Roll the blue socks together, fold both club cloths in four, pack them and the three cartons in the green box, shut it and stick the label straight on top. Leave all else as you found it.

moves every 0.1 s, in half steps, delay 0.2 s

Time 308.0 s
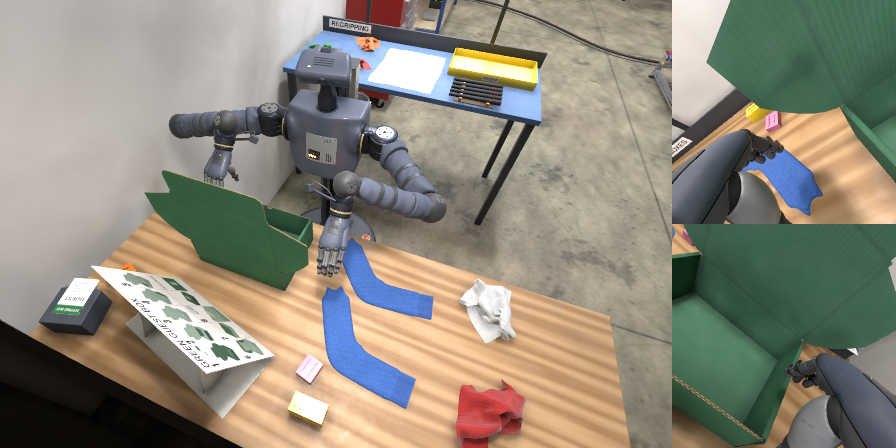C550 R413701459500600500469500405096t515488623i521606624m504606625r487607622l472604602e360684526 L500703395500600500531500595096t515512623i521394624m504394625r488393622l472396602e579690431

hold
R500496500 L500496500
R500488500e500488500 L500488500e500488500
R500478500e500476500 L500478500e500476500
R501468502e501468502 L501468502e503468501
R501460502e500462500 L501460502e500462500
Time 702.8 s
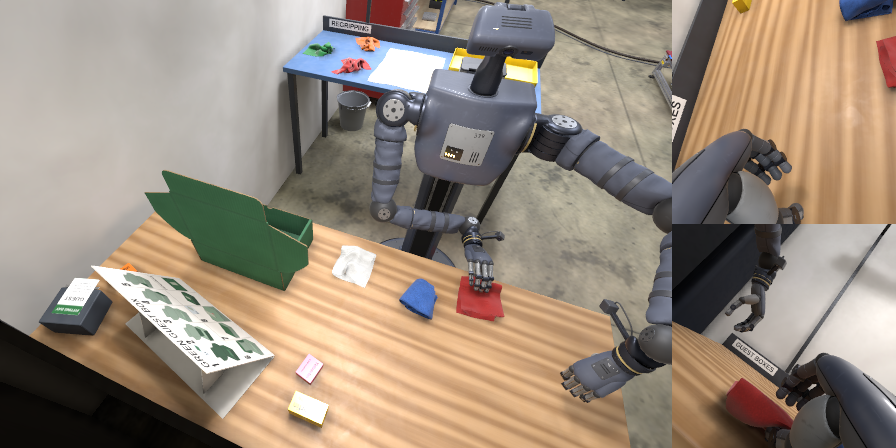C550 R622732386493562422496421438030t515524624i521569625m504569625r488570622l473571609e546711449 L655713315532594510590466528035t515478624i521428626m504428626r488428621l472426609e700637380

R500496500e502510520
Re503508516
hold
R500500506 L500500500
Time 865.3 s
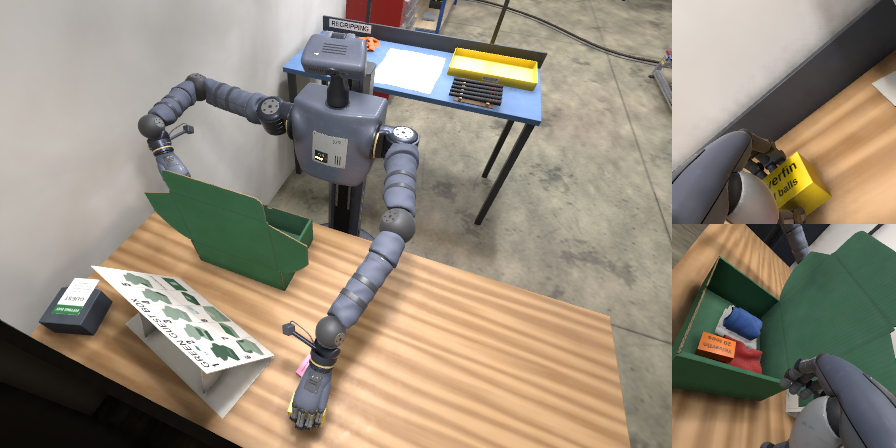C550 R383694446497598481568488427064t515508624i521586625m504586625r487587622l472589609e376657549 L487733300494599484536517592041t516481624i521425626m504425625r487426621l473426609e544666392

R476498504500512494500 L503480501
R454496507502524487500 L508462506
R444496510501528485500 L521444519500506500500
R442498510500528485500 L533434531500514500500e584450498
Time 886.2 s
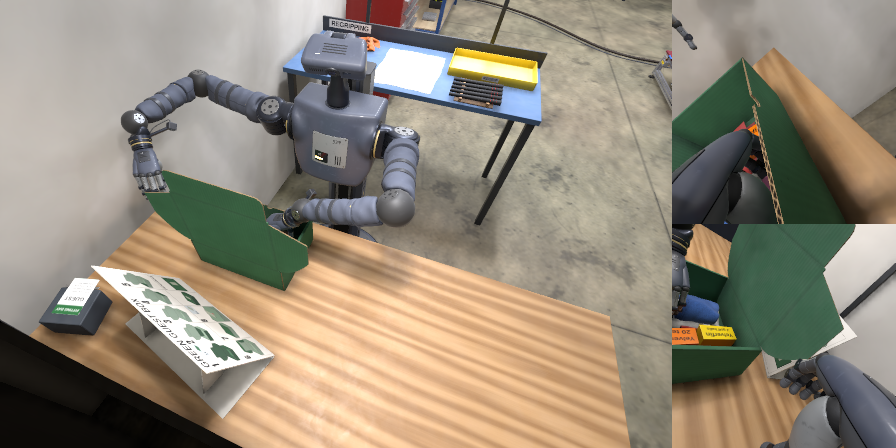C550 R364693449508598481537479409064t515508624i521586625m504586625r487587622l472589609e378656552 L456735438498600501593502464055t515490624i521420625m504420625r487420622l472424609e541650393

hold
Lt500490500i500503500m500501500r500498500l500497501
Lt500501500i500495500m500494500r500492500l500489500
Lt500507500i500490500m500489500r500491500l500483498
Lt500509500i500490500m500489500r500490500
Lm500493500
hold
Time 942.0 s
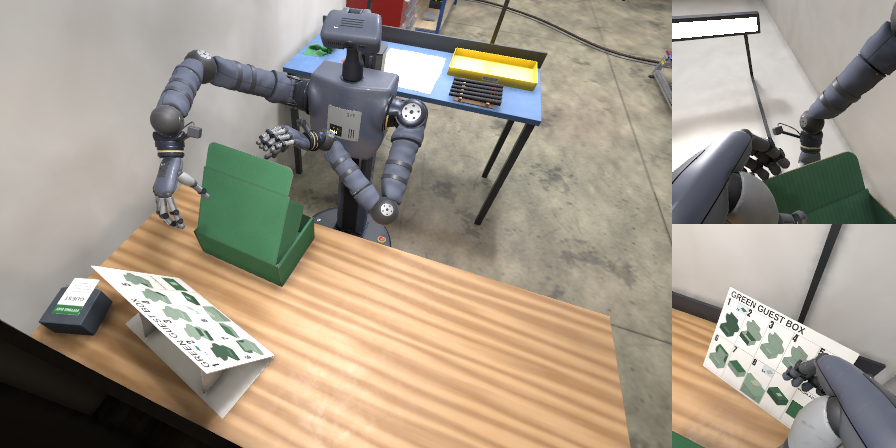C550 R412661400536593489459505409090t515494624i521600626m504599625r487600621l473597606e400621508 L451656457420527446512595528050t515486624i521421626m504421626r487420621l473418609e545705440

Re504514499 Le492510496
Re504510499 L503502501e495508497
Le497504499
hold
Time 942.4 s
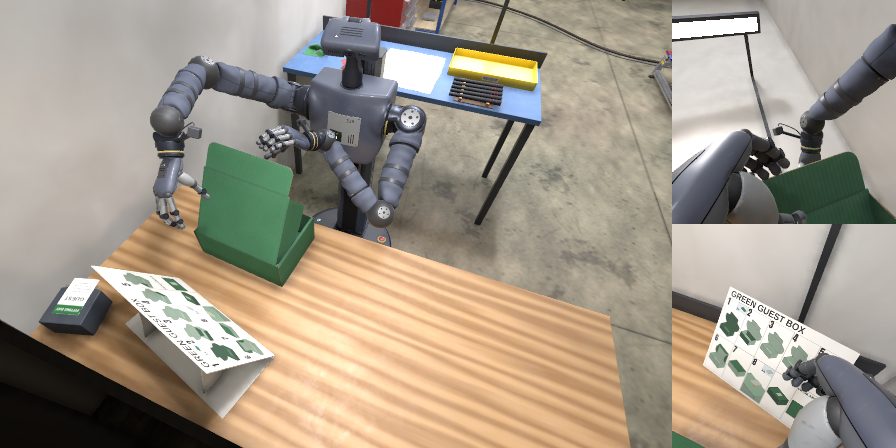C550 R412662400536592489459505409090t515494624i521600626m504599625r487600621l473597606e401624508 L451657457420527446512595528050t515486624i521421626m504421626r487420621l473418609e543707440

L500500500
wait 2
L496496495
L491492490501498497500
L487486487503494495500
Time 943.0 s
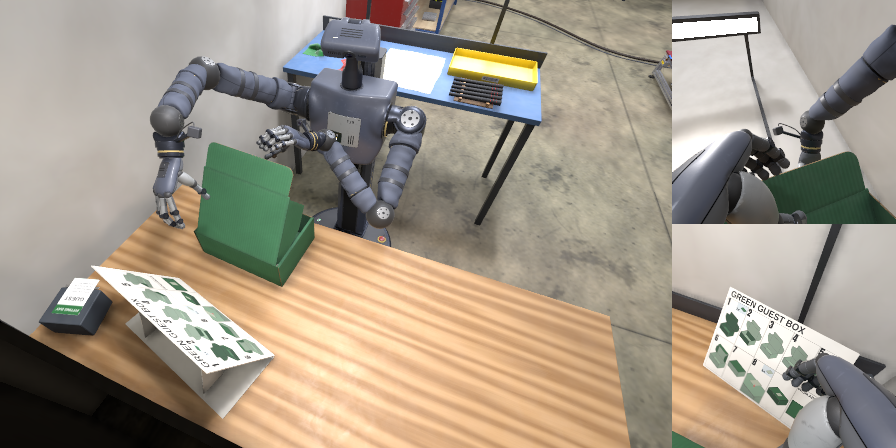C550 R412662400536593489459505409090t515494624i521600626m504599625r487600621l473597606e402624508 L451657457420527446512595528050t515486624i521421626m504421626r487420621l473418609e542707439

L482482485504494494500
L482478483505494496500
L481480481503494497500
L481482481503494497500e482464489
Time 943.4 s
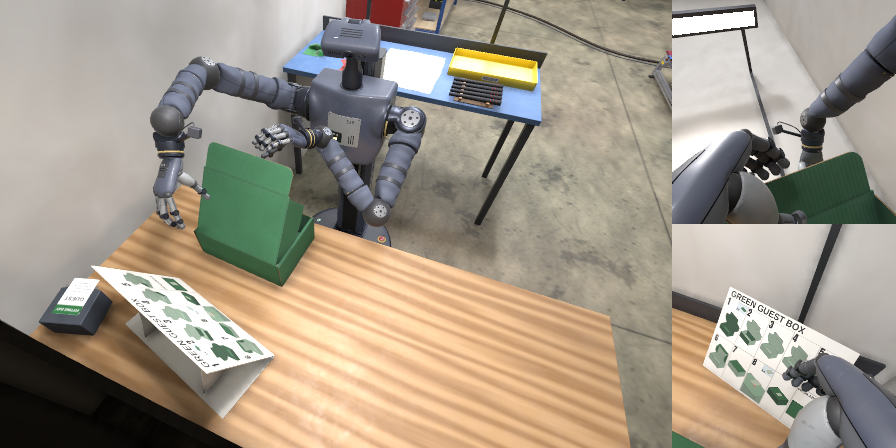C550 R412662400536593489459505409090t515494624i521600626m504599625r487600621l473597606e402624508 L448653453423531444515594531050t515486624i521421626m504421626r487420621l473418609e537704440

L481484481503492495500e485448480
L481490479503494495500e491446480
L480498477503494497500e496452482
L479502475503494497500e499456484
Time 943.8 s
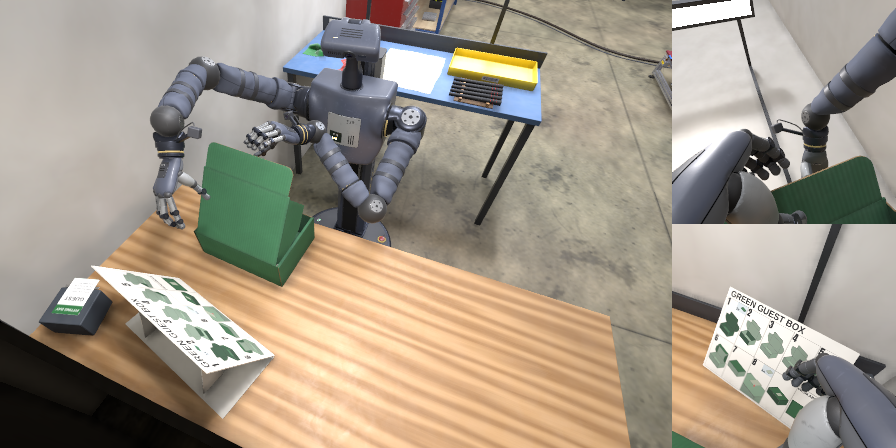C550 R412662400536593489459505409090t515494624i521600626m504599625r487600621l473597606e402625508 L444650449427534441516593534050t515486624i521421626m504421626r487420621l473418609e534694436

L482506476503496497500e500462487
L487516479501498497500e508482491
L492522482e511502496
L495520485
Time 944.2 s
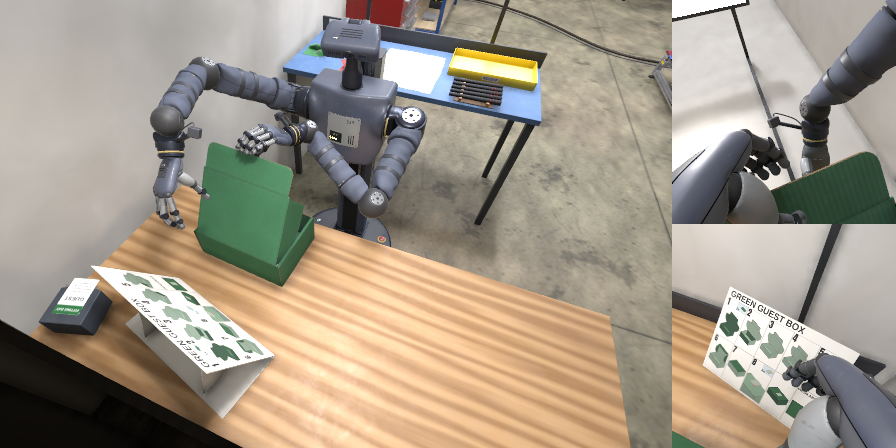C550 R412662400536593489459505409090t515494624i521600626m504599625r487600621l473597606e402625508 L439651443430537439516591537050t515486624i521421626m504421626r487420621l473418609e535687433

L496514489
hold
hold
hold
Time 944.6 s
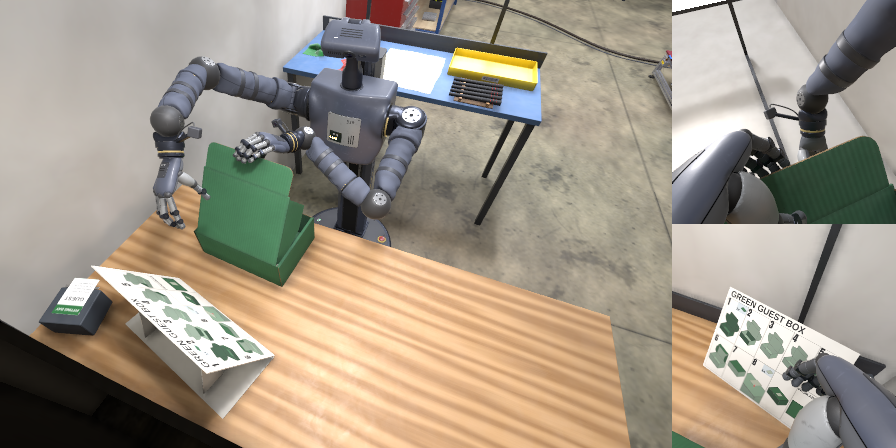C550 R412662400536593489459505409090t515494624i521600626m504599625r487600621l473597606e402624508 L438655440431537439517591537050t515486624i521421626m504421626r487420621l473418609e536689433

L500500500
Lt500495500i500504500m500505500r500504500l500505500
Lt500494500i500505500r500505500
Lt500494500i500505500m500505500r500505500l500505500
Lt500496500i500506500m500505500r500505500l500505500
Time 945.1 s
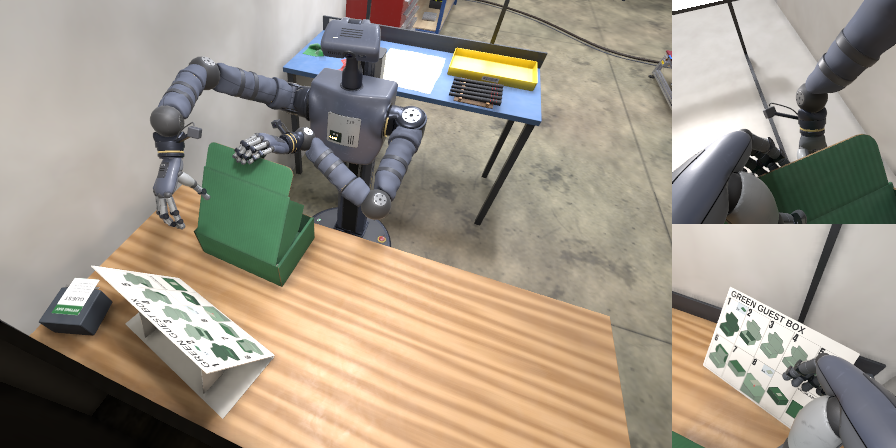C550 R412662400536593489459505409090t515494624i521600626m504599625r487600621l473597606e401624508 L438655440431537439517591537046t515484624i521422626m504423626r487422621l473421609e536689433

Lt500496500i500506500m500505500r500505500l499505500
Li500506500m500506500r500505500l499505500
Lt500496500i500506500m500506500r500505500l500505500
Lt500496500i500506500m500506500r500505500l500505500
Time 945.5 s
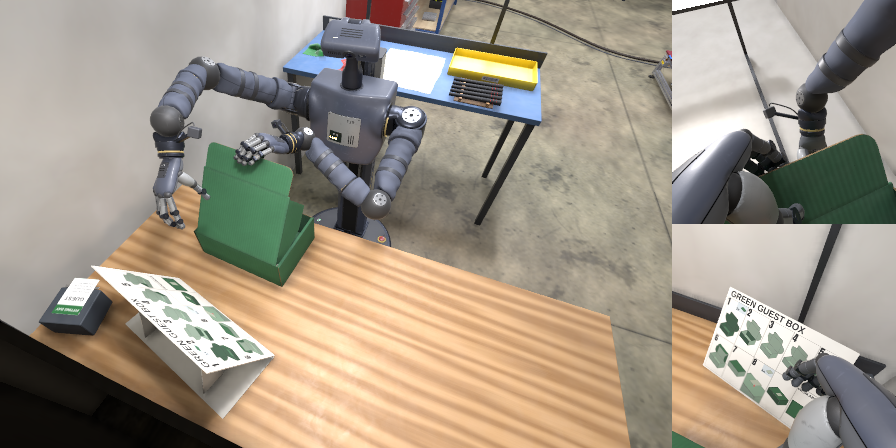C550 R412662400536593489459505409090t515494624i521600626m504599625r487600621l473597606e401624508 L438655440431537439517591537032t515478624i521431626m504431626r487429621l472427609e536689433

Lt500496500i500506500m500506500r500505500l500505500
Lt499496500i500506500m500506500r500505500l500505500
Lt499496500i500506500m500506500r500505500l500505500
Lt500496500i500506500m500506500r500505500l500505500
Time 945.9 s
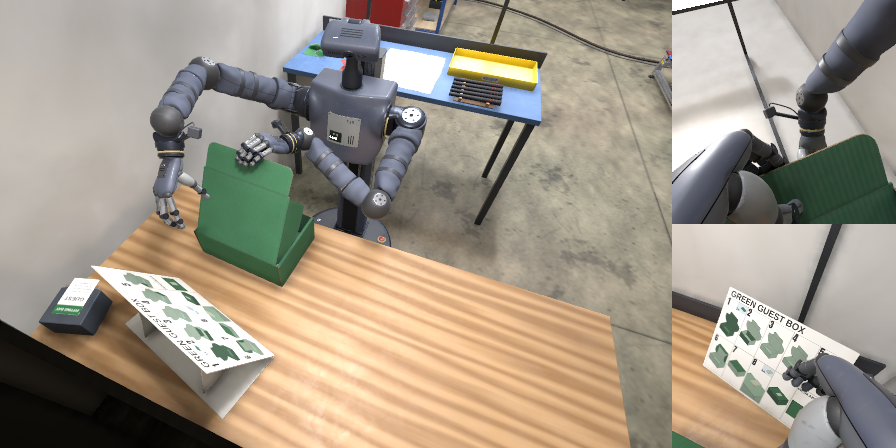C550 R412662400536593489459505409090t515494624i521600626m504599625r487600621l473597606e402624508 L438655440431537439517591537021t515473624i521438626m504438626r487435621l472433609e536689433

Lt500495500i500506500m500506500r500505500l500505500
Lt500495500i500506500m500506500r500505500l500505500
Lt500495500i500504500m500506500r500505500l500505500
Lt500497500i500501499r500505500l500505500
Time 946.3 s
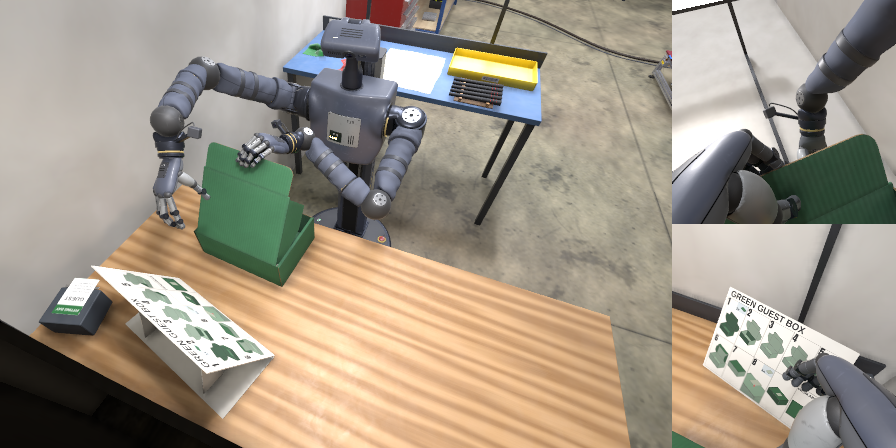C550 R412662400536593489459505409090t515494624i521600626m504599625r487600621l473597606e401624508 L438655440431537439517591537009t515468624i521444626m504445626r487441621l472440609e536689433

Lt501488496i500508497m500503498r500509500l500509500
Lt503476490i499515494m500504496r500508500
Lt504467484i499519492m500506495
Li498516493l501502499
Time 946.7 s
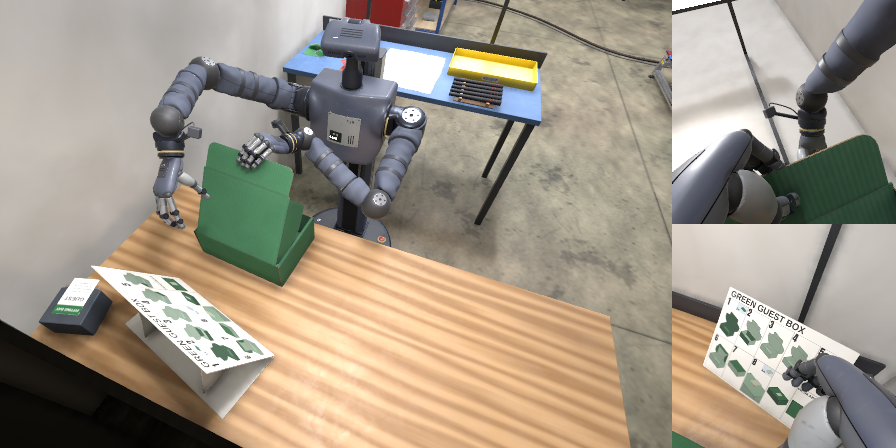C550 R412662400536593489459505409090t515494624i521600626m504599625r487600621l473597606e402624508 L438655440431538439517591537001t515465624i521448625m504450624r487450622l472448609e536689433

Li500516493m501506498r500502500l501502499
Lt504471486
Ll499500500
Lm500506496l501500500
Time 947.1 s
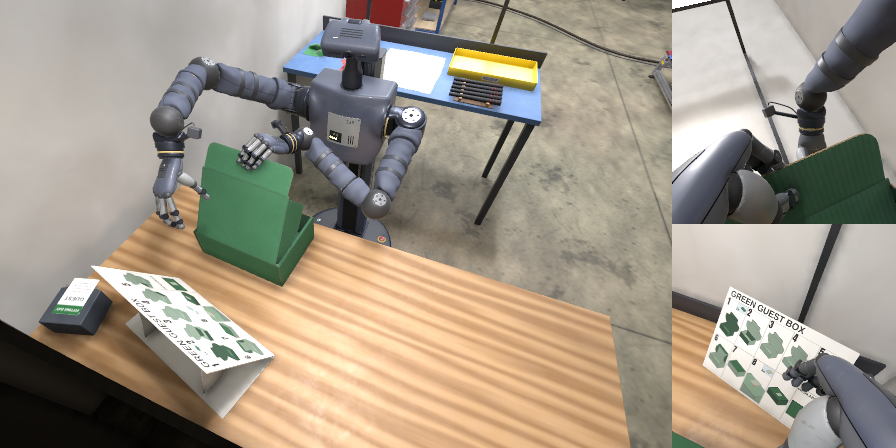C550 R412662400536593489459505409090t515494624i521600626m504599625r487600621l473597606e402624508 L438655440431538439518591537000t516463623i520449625m505451624r487452622l472450609e536689433

hold
hold
hold
L503500503l499500500
hold
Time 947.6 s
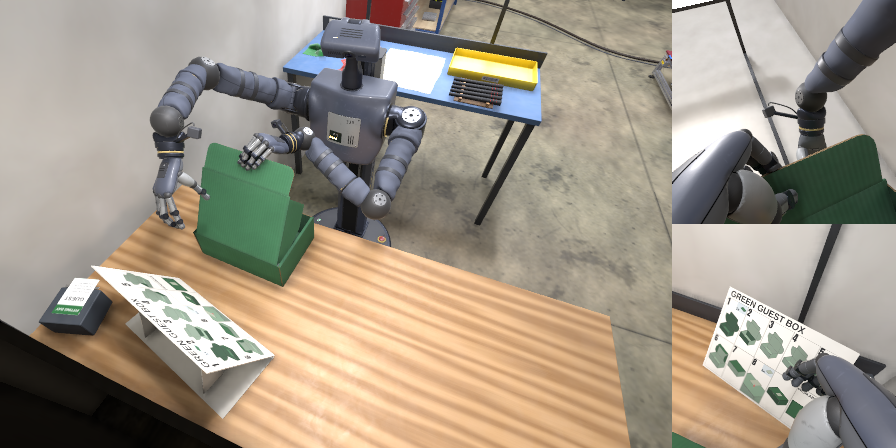C550 R412662400536593489459505409090t515494624i521600626m504599625r487600621l473597606e402624508 L438655440431538439518591537000t515463623i518449625m504451624r487452622l473450609e536689433

L504502505t503471487r502505497
L504504505
L504504507497500503500
L504504507
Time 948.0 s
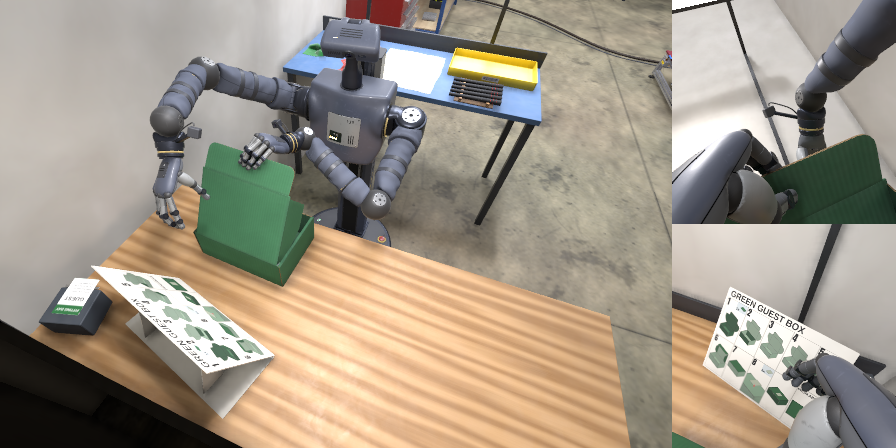C550 R412662400536592489459505409090t515494624i521600626m504599625r487600621l473597606e402624508 L438656441431538439517591537000t515463623i518449625m504451624r488453621l472449609e536689433

Lr500503498l500501500
L503500503
hold
hold
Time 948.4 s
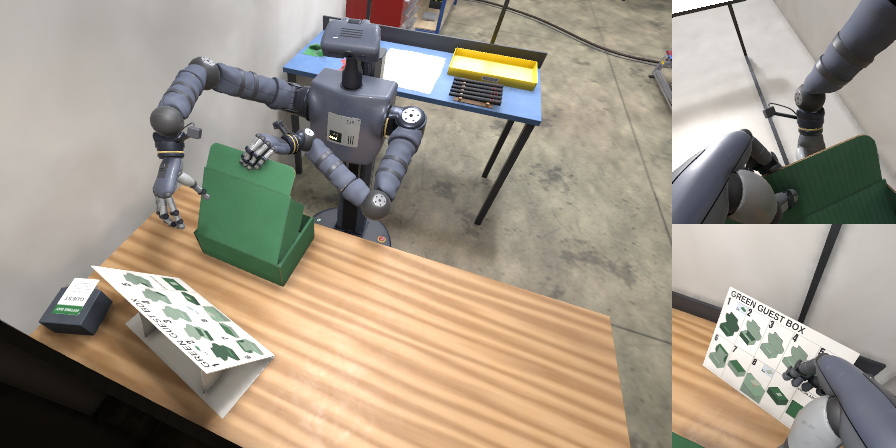C550 R412662400536592489459505409090t515494624i521600626m504599625r487600621l473597606e401624508 L439656442430537439517592536000t515463623i518449625m504451624r488453621l472450609e536690433

hold
hold
hold
L503496501
L504496501
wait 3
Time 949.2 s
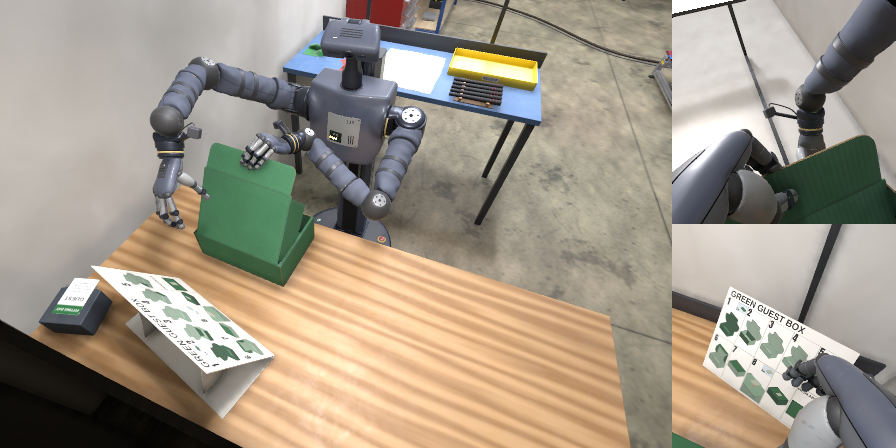C550 R412662400536593489459505409090t515494624i521600626m504599625r487600621l473597606e401624508 L439656442430537439517592536000t515463623i518449625m504451624r487453621l472450609e537690433

hold
L501502504497498503500
L504504505495498504500
L505506509495500504500
L506508511493500504500
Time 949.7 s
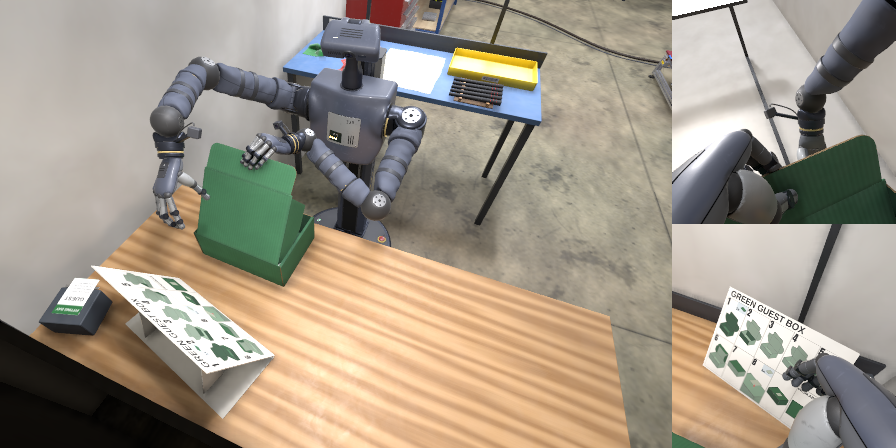C550 R412662400536592489459505409090t515494624i521600626m504599625r487600621l473597606e402624508 L439657443431536437516592535000t515463623i518449625m504451624r487453621l472450609e537691434

L506512511493500504500
L507512510493500504500t502472486l499501500
L507512510491500505500e504504501
L505510509491500505500e506502498
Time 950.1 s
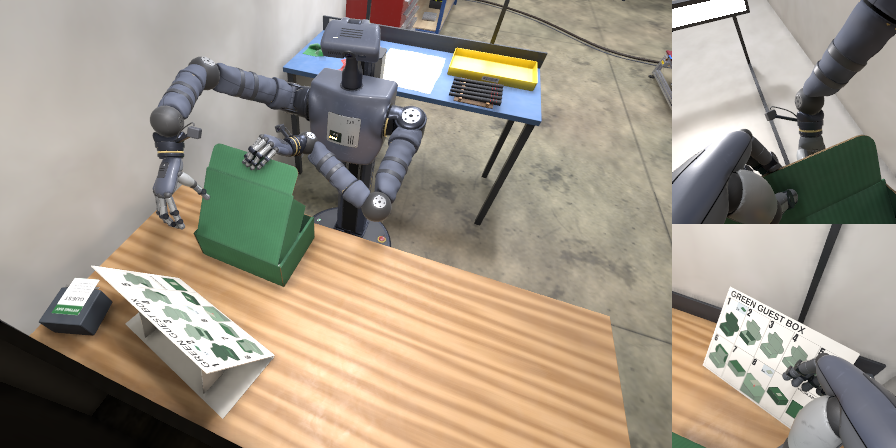C550 R412662400536592489459505409090t515494624i521600626m504599625r487600621l473597606e402624508 L440659445430531436514594530000t515463623i518449625m504451624r487453621l471450609e538693434

L504510507493500504500e504506501
L504512507494500506500t502472487l501502500e505510503
L504514507492500507500
L504516505491500505500
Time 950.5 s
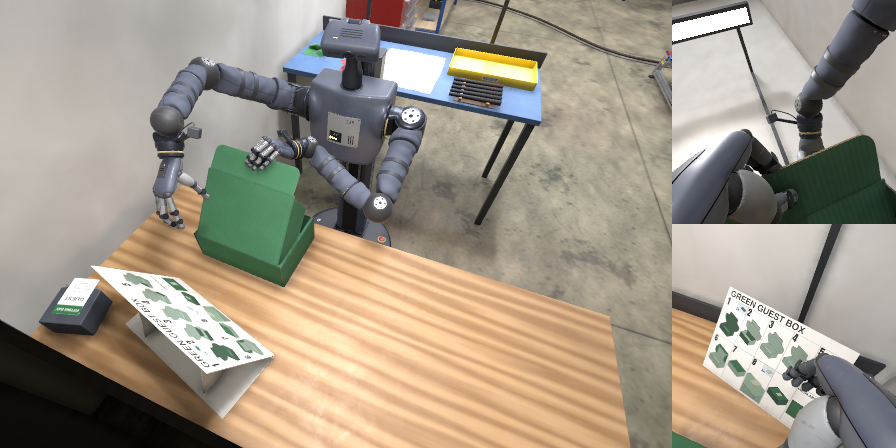C550 R412662400536592489459505409090t515494624i521600626m504599625r487600621l473597606e402624508 L441661447429526435512596525000t515463623i518449625m504451624r487453621l471450609e539694434

L504516505493498504500
L503516503494498506500
L503516501494500506500
L503516501495500504500
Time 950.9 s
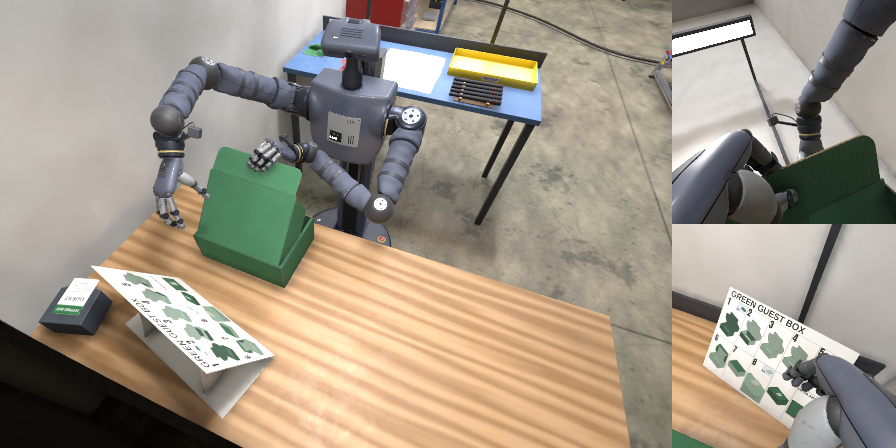C550 R412662400536593489459505409090t515494624i521600626m504599625r487600621l473597606e402624508 L442664448428520433510598519000t515463623i518449625m504451623r487453621l471451610e540696434

L503514501495500504500
L500510500
L499506496499500504500
L499504496
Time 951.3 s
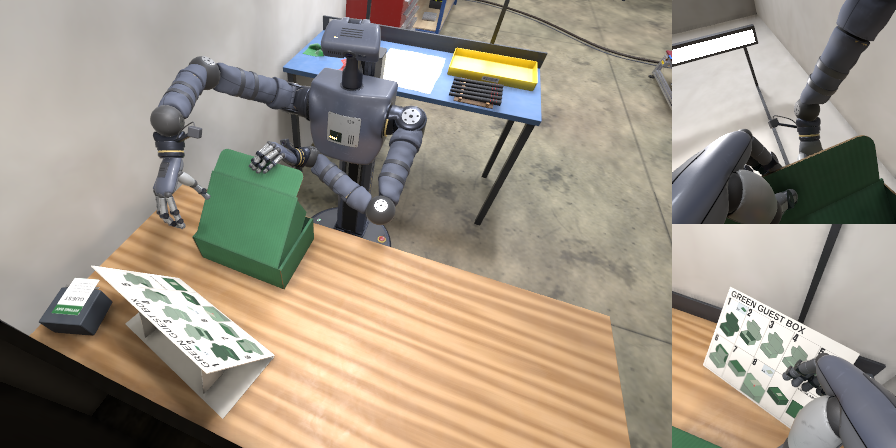C550 R412662400536593489459505409090t515494624i521600626m504599625r487600621l473597606e401624508 L442666449428517433509598516000t515463623i518449625m504451624r487453621l471451609e541697435

hold
hold
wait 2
R501510497
R503522495
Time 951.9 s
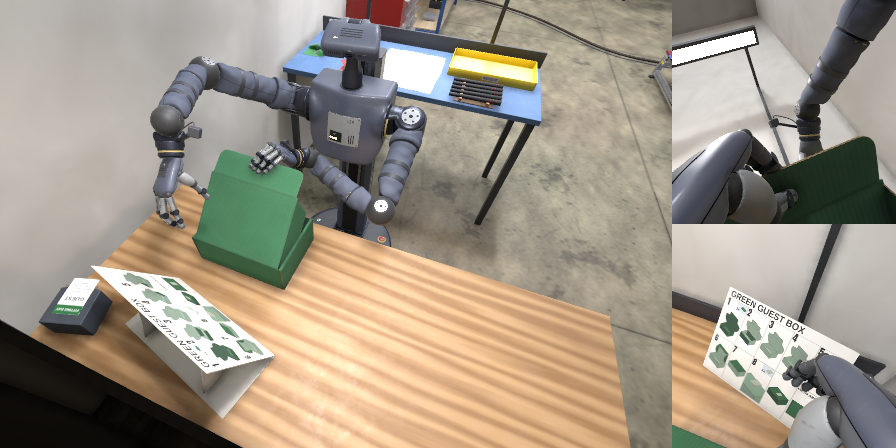C550 R412662400536593489459505409090t515494624i521600626m504599625r487600621l473597606e401624508 L442667449428517433508598516000t515463623i518449625m504451623r487453621l471451609e541698435

R502536493 Lt501473487r500502499l501502499
R504544492501498502500
R504548492
R504548492501498502500
